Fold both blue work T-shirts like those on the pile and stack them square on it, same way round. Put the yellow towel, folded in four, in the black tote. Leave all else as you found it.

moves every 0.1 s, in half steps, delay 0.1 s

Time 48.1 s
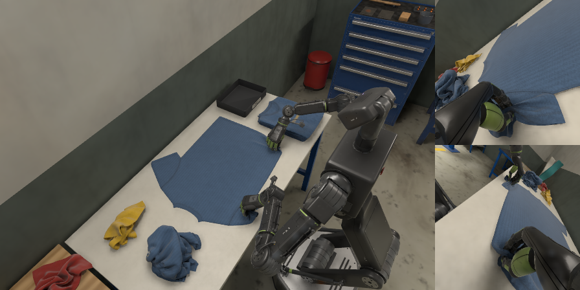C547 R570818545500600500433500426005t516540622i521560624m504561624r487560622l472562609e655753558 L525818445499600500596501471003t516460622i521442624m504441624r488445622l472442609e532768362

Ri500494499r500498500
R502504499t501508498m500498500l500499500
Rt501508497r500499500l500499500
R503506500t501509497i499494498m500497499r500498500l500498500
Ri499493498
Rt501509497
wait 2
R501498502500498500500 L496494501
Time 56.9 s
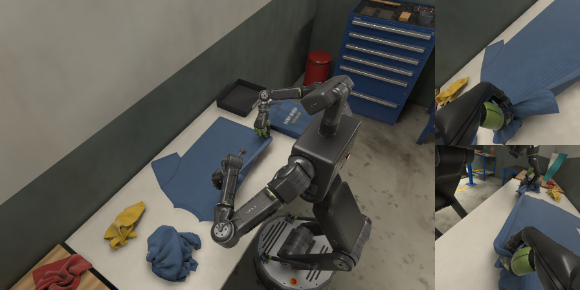C547 R556802556533592479441502419003t516540623i521559625m504558625r487554621l473555609e625749580 L496791463521597486580475446002t516459623i520442625m504443625r488447622l473445609e496753381

R486502511494498492500 L476510515498506494500m501503499
R486502511494498492500 L479510515498508494500
R486500511496498491500 L479510515500508493500
R486502511496498491500 L476510515500506493500t500488495
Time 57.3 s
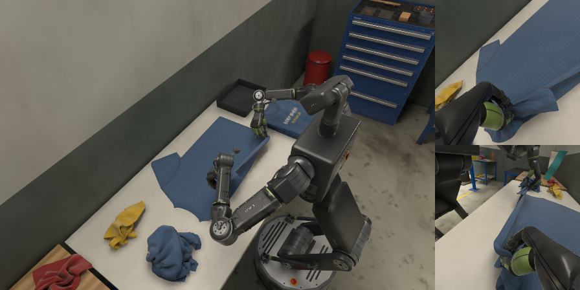C547 R553803558540588474442502418003t516540623i521559625m504558625r487554621l473555609e617751579 L491794466525595484576470442002t516459623i520442625m504443625r488447622l473445609e495754384

R487502510494498492500 L476510515498506494500
R489504508495498494500 L480514513498506494500
R493506508496498495500 L481518511499506496500
R495508506496498495500 L481518511500506497500
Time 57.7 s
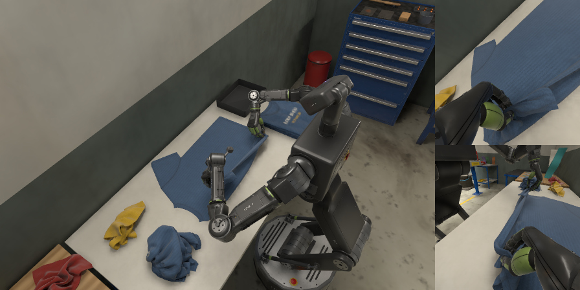C547 R550804560545584471444502418003t516540623i521559625m504558625r487554621l473555609e610752577 L486797470530594481571465439002t517459623i520442625m504443625r488447622l473445609e494756388

R495508506496500495500 L481518511500504497500
R494508505498500497500 L482518513499504496500
R494508505498498497500 L482520513499506496500
R494508505496498495500 L481520511500506497500
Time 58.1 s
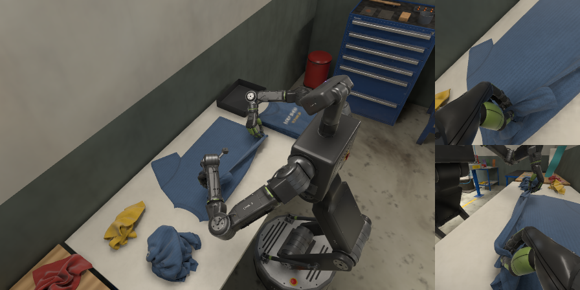C547 R548806562548582469444502417003t516540623i521559625m504558625r487554621l473555609e605753575 L482801472532593480567463436002t517459623i520442625m504443625r488447622l473445609e493757391

R495508506496498495500 L483520510500504497500
R493508508496498495500 L483518510500504497500
R492508506496498495500 L483518510500504497500
R494508505496498495500 L481520511499504496500
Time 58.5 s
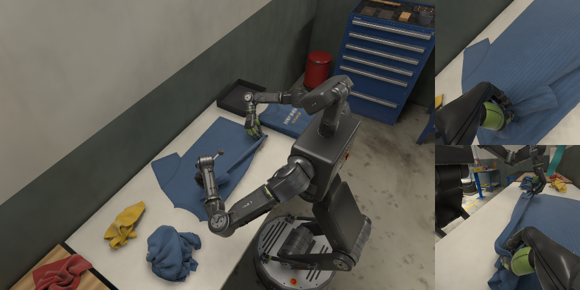C547 R547808563552579467445501416003t516540623i521559625m504558624r487554621l473555609e599754573 L477806475534592478564461434002t517459623i520442625m504443625r488447622l473445609e493759394

R496506505498498497500 L483518510499504496500
R498504504499500498500 L490508507
L498500501
R504498499500500500500
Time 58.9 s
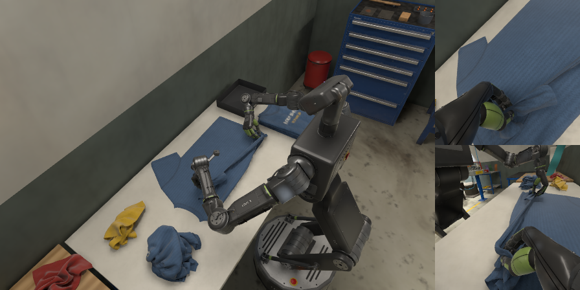C547 R545810564554577466446501416003t516540623i521559625m504558624r487554621l473555609e593754570 L474810477536590477561459432002t517459623i520442625m504443625r488447622l473445609e493761398

hold
hold
hold
hold
hold
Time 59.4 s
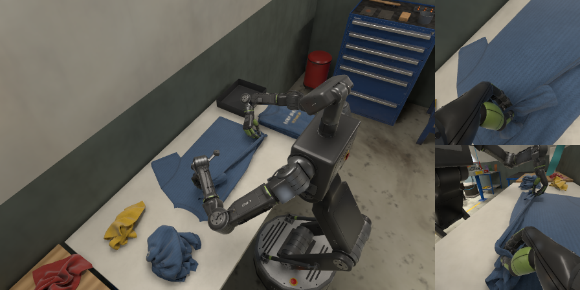C547 R545810564554577466446501416003t516540623i521559625m504558624r487554621l473555609e593754570 L474810477536591477561459432002t517459623i520442625m504443625r488447622l473445609e493761398

R504500499 L503500498502502503500
R506502498 L505502496505502506500
R507502500 L506504495506500508500
R507500500 L506504495506500508500
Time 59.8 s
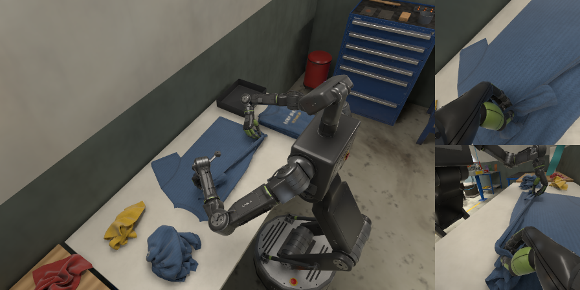C547 R546810564554577466446501416003t516540623i521559625m504558624r487554621l473555609e593754570 L474810477533592479562462431002t517459623i520442625m504443625r488447622l473445609e493761397

R507502500 L506504495506500508500i500510497
R506502498 L508504497506500508500
R507502500 L506506495503500508500
R507502500 L506504495503500508500
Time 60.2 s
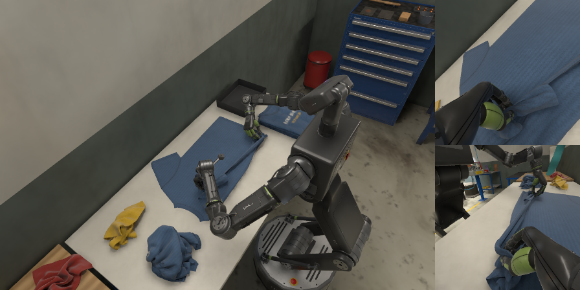C547 R547811564554577466446501416003t516540623i521559625m504558624r487554621l473555609e594755570 L475812477527595483564469429002t517459623i521442625m504443625r488447622l473445609e495761393

R507502500 L506506495506500508500t500488495
R507502500 L505504496506500508500t500488496
R506500501t500508497i500492497m500498499r500501500l500501500 L503502498505500506500t499492497i500508497r500499500l500499500
R504498502t499497500i500499499m500503500r500506500l500506500 L498500501505498506500t498501500i500502499m500499500r500494500l499495500
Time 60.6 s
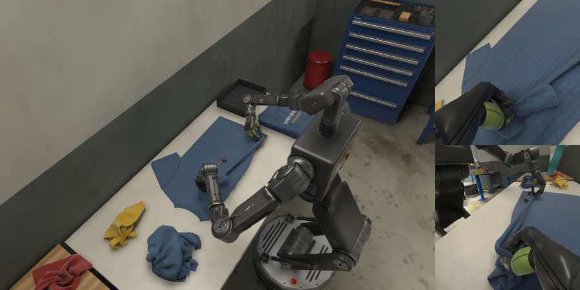C547 R548812564554577466446501416003t516540623i521559625m504558624r487554621l473555609e595755571 L476813476522597486565475428002t517459623i521442626m504443625r488447622l473445609e496762390

R505498504t499491502i500504500m500506501r501509500l501506499 L497498502502498506500t498507501i500498499m500497500r500492500l500494500
R505498504t499488502i500505500m500507501r501510500l500509500 L497498502502498506500t498511501i500495500m500493500r500491500l500494500
R505498504t499485501i500508500m500508501r500510500l500511500 L497500502504498505500t498511501i500494500r500493500l500493500
R504498502t499492500i500505500m500504500r500505500l499508500 L497500502505498506500t499509501i500494501m500494501r500494500l500492500
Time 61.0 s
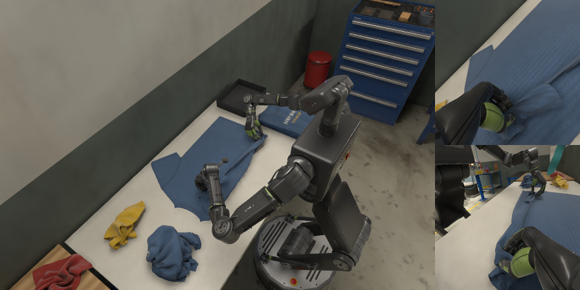C547 R548812565554577466446501416018t515531625i521564625m504564625r488564621l473563609e595755571 L475814477518598489567480429013t515467624i521439625m504438625r488439621l473439609e497762389

R504498502t500491500i500508500m500508500r500508500l500510500 L497498502503498508500i500495500m500496500r500495500l500493500
R504498502t500497500i500504500m500504500r500504500l500505500 L497498502502498506500t500505500i500495500m500495500r500494500l500493500
R504496502t500492500i500509500m500510500r500510500l500510500 L498498504504498505500i500496500m500496500r500495500
R504496502t500496500i500504500m500504500r500505500l500504500 L496498505504500505500i500497500
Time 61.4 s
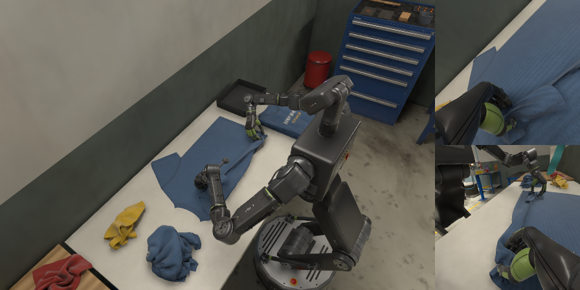C547 R549812566554577466446501416035t515522625i521572625m504571626r488572621l473574609e595755571 L473814477514599491569484430027t515474624i521432625m504432625r488432622l472430609e497763388

R500494503502500503500t500494500i500505500m500506500r500506500l500506500 L486498511504500505500
R496490505506502508500i500503500 L474500519
R494486505507504510500 L471498524502500503500
R495486506507504510500t500498500m500502500r500502500l500502500 L471498524
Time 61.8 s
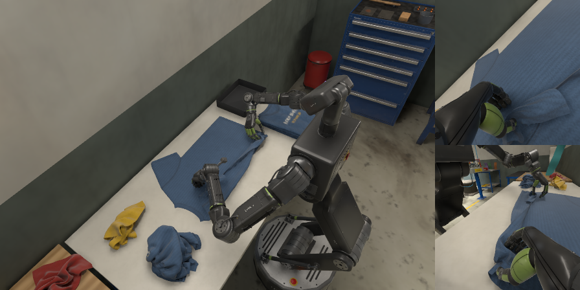C547 R548811567551580467445501417047t515516625i521578625m504578626r488578621l473580609e596754572 L469814481511599493570487429031t515476624i521430625m504431625r488430622l472428609e497764390

R494488505507502510500i500501500l500501500 L469498523502500503500
R494488505507502510500l500501500 L469498523
R494488505509502508500 L469498523502500503500
R495488506509502508500t500499500i500501500r500501500l500501500e510486510 L471498524501500504500
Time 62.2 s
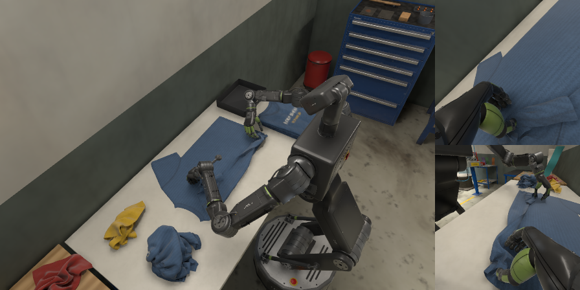C547 R546809568545584471443502418049t515515625i521579625m504579626r488580621l473582609e600753574 L462814486509599494570489429031t515476624i521430625m504431625r488430622l472428609e496765396

R494488505507502510500 L471498524501500504500
R494488505507504510500i500501500m500501500 L471498524502500503500
R494488505507504510500 L471498521502498503500
R494486505507504510500 L471496521502498503500t500501500i500499500m500498500r500499500l500498500e491494529
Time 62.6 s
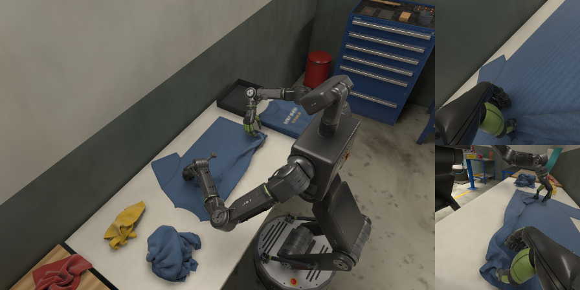C547 R544807570539589475441503419051t515514625i521580625m504580626r487580621l473582609e603751576 L455814491507600495570491429031t515476624i521430625m504431625r488430622l472428609e494765403

R497480502510506510500 L477484517504498505500
R500472500511508512500 L484470512t500502500i500498500m500498500r500498500l500498500
R502470499511508514500 L486464508502498503500
R502470499512508516500 L486462508502498503500t500503500i500498500m500498500r500498500l500498500
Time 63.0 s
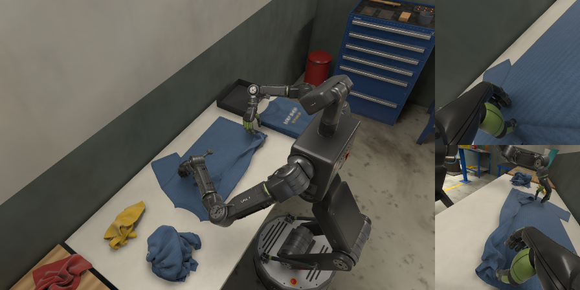C547 R542803571530593480437504422051t515514625i521580625m504580626r487581621l473582609e609749578 L450811495505600497571494430033t515477624i521429625m504429625r488428622l472426609e493764407

R500470500513508515500 L489464508502498503500
R500470500512510513500 L489464508502496503500t500503500i500498500m500498500r500498500l500498500
R500470500511510514500 L486464508501496504500
R500470500511508514500 L486464508501498504500t501502500i500498500m500498500r500498500l500498500
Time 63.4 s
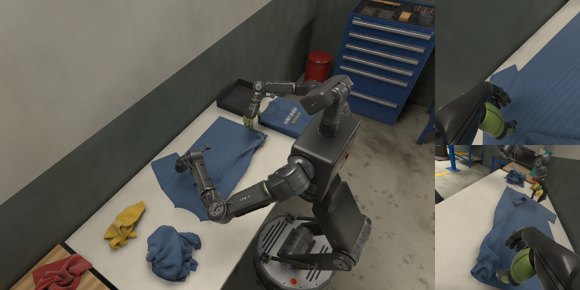C547 R541797572518598488432504427051t515514625i521580625m504580626r488581621l473582609e618746580 L447803497503600499573497431038t514480624i521427625m504427625r488426622l472424609e491761409

R500470497511508514500 L487462510502498503500
R500472497511508514500 L488466507502498503500
R502482499506506508500 L492478503
hold
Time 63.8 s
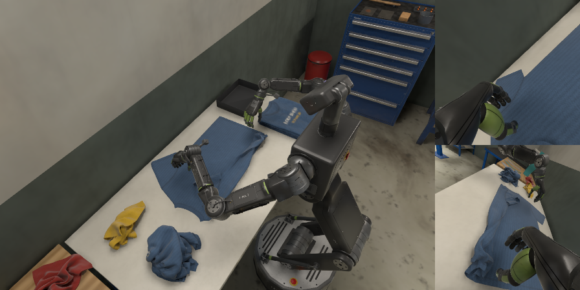C547 R541791572508600495428502431051t515514625i521580625m504580626r488581621l473582609e625744582 L444796499500600500574500432041t515481624i521425625m504425626r488425622l472423609e489759411

L500498500
hold
R500498497501502502500t500502500i500499500m500499500r500499500l500499500 L503498498t500499500i500501500m500501500r500501500l500501500
R504500492503514500500t500501500 L513500490500502500500
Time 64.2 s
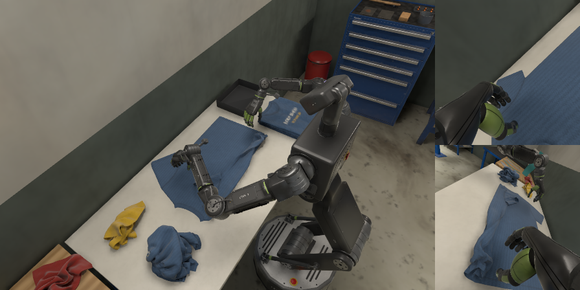C547 R541791572507600495427502432051t515514625i521580625m504580626r487581621l473582609e626744582 L443796499500600500574500432041t515481624i521425625m504425626r488425622l472423609e489759412

R506504488503526500500i500499500r500497500l500497500 L521502485500504500500r500502500l500502500
R507504485503532500500t501505500i500497500m500498500l500498500 L524502482500506500500t500494500i500503500m500502500
R507504485502532499500t500503500i500497500m500496500r500497500l500497500e526490501 L523502483500508500500t500497500m500503500r500502500l500502500
R507506485500532500500t500505500m500498500 L523502483500508500500t500495500
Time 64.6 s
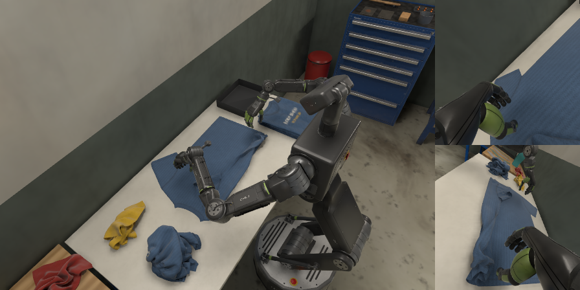C547 R541792570506600495415503447046t515517625i521578625m504579626r488578621l472580609e631743582 L448797497500600500571500430036t515478624i521427625m504427625r488426622l472424609e490759408

R505506486501532502500t500502500i500497500m500496500r500497500l500497500 L523502483502506499500t500501500m500501500r500502500l500503500
R505506486503532500500t500505499m500499499 L523502483502506499500t500495499i500503499m500501499r500502500
R505506486503532500500t500502500i500497500m500496500r500497500l500497500 L524504482500508500500t499499500i500502500m500502500r500503500l501503500
R505504484503532500500t500505500m500499500 L524502482500508500500t500496500i500502500m500502500
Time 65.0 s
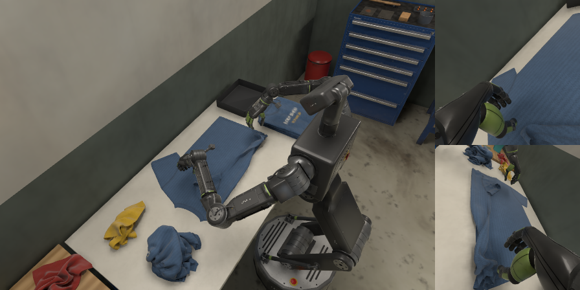C547 R542794567505600495405503468039t515521624i521574625m504575625r488575621l472577609e636742581 L452798493500600500568500426031t516475624i521430625m504429625r488429622l472427609e491760403

R507504485502534499500t500501500i500497500m500496500r500497500l500497500 L523502483500506500500t500500501i500502501m500503501r500502500l500502500
R505504486502534499500t500504500i500497500m500499500 L523504483500506500500t500497500i500502500m500501500
R505506486503532500500t500501500i500497500m500496500r500497500l500497500 L523502483500508500500t500499500i500502500m500503500r500502500l500502500
R507506485503532500500t500504500m500499500 L523502483500508500500t500495499i500503499m500502499
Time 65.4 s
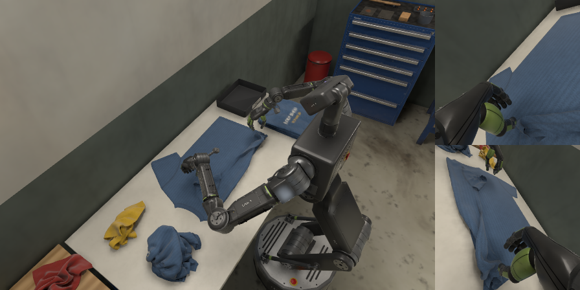C547 R543795565504600495400504493032t515524624i521571625m504572625r488572621l472574609e639741581 L457799490500600500563500423026t515473624i521432625m504431626r488431622l472429609e492760398

R507504485501532502500t500501500i500497500m500496500r500497500l500497500 L523502483500506500500t500501500i501500500m500501500r500503500l500502500
R505504486501532502500t500504499m500499499 L524504482500506500500t500496500i500502500m500501500l500502500e503492478
R505504486503534500500t500501500i500497500m500496500r500497500l500497500 L524502482500508500500t500500501i500502500m500503500r500503500l500503500
R504504485502532499500t500504500m500499500 L523502483500508500500t500496499m500501499
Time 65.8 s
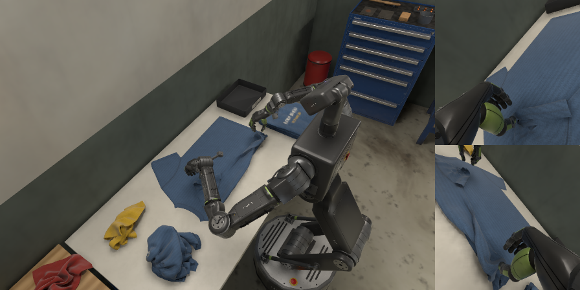C547 R544797562503600496401503517026t515527624i521568625m504569625r488569621l472571609e641743580 L462800486499600500559500420022t515470624i521434625m504433625r488434622l472432609e493759393

R505506484502532499500t500501500i500497500m500497500r500497500l500497500 L523504483500506500500t500499500i500503500m500503500r500502500l500502500
R505506486503532500500t500502500m499500500 L523504483500506500500t500495499m500501500
R505504486503532500500t500507498i500495499m500498499r500497500l500497500 L523502483500508500500t500500501i500502501m500503501r500502500l500502500
R505504486503534500500t500501500i500499500m499500500 L525502484500508500500t500497500i500502500m499500500
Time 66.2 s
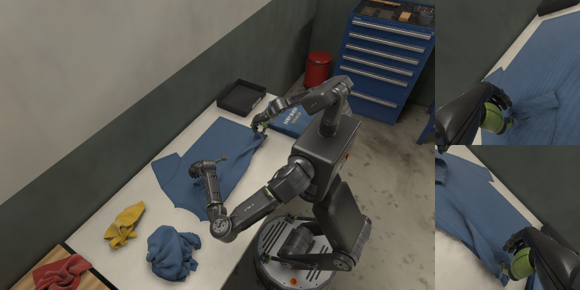C547 R545798559502600497408503540022t515529624i521565625m504567625r488566621l472568609e638746580 L467801483499600500555500417016t515467624i521437625m504436625r488436622l472434610e495758388

R507504485503532500500t500505499i500497499m500498500r500497500l500497500e476516498 L524502482499506498500t500500501i500502500m500503500r500502500l500503500
R507506485502532499500t499499502i500499501m500497501 L523502483500506497500t500495499i500504499m500502499r500502500
R505504486503532500500t500501501i500497501m500496501r500497500l500497500 L524502485502508499500t499499500i500502500m500504500r500502500l500502500
R505506484503532500500m500495500 L524504485500508500500t500496499i500502500m500501500r500502500
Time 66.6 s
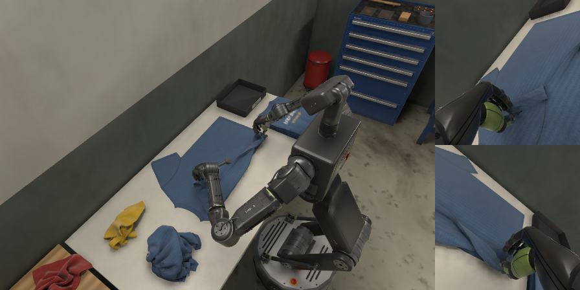C547 R546799556501600498421502561015t515533624i521562625m504565625r488563621l472565609e634750579 L472802480500600500551500414011t515465624i521440625m504439625r488439622l472437610e496756384

R505504486502532499500t500503499i500498499m500498499r500497500l500497500 L523502483500506500500t500500501i500501500m500503500r500502500l500502500
R505506486502532499500t501510497i500495498m500497499 L524502482500506500500t500497499i500502499m500500499r500502500
R505506486503532500500t500502499i500497499m500499500r500497500l501497500 L525502484500508500500t500500501i500502500m500503500r500503500l500503500
R507506485503532500500t500505499i500496500m500498500 L524504485500508500500t500496499i500502500m500501500r500502500
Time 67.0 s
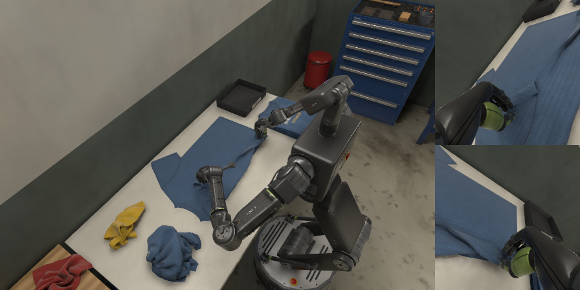C547 R547801553501600499438501579006t516538623i521558624m504561625r488560621l472562609e627756577 L476803476500600500546500411006t515463624i521442625m504441624r488441622l472439610e498755379

R506508488502530499500t499496501i500502500m500501500r500498500 L522508486500506500500t501491497i500505499m500502500
R504526495502518499500t500504499i500499499m500499499l500499500 L512524493t500498499i500501500m499500500
R500544500500506500500t500498502i500500501m500497501e500512493 L504542505t500503501i500499501m500501501
R500554503t500502499i500498500m500499500 L498554511t499506502i500498501
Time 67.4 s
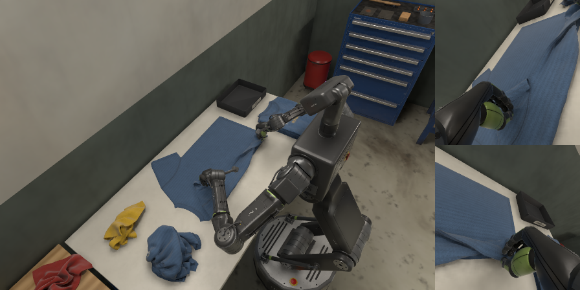C547 R547805551501600500453500588005t515539623i521557624m504560624r488558621l473560609e621762574 L480807474500600500543500410000t516458623i521445625m504442625r488443622l472441609e499754376

R501550504t501507498i500495499m500498500r500496500l500497500 L497550510
R503530500t500499500i501500500m500499500r500500501l500500499 L501530504
R503508500i500502501r500501500l500501500 L501508502
Rt499495502r500502500l500502500
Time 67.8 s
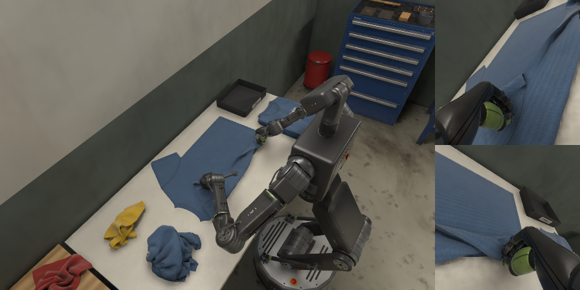C547 R547814552501600500453501588001t516541623i521555625m504558625r488556622l473558609e623765572 L479815476500600500543500410005t515463624i521443626m504443626r488443622l472441609e501759379

L502498499
R502498499
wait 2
R499498506 L497498510
R495498514 L493498520
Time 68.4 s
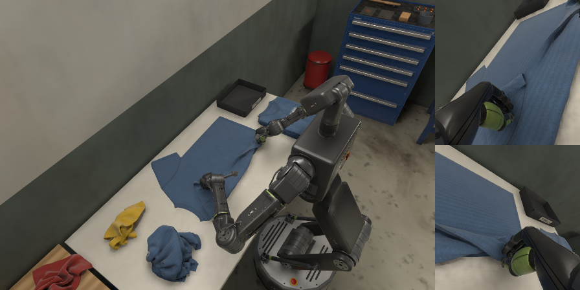C547 R547814552501600500453500588005t515537624i521557625m504557625r488557622l472560609e623765572 L479815476500600500543500410005t515463624i521443626m504443626r488443622l472441609e501759379

R494500519 L492496526
R496500518 L491496524
R496500518 L491498524
R495498516 L491498524
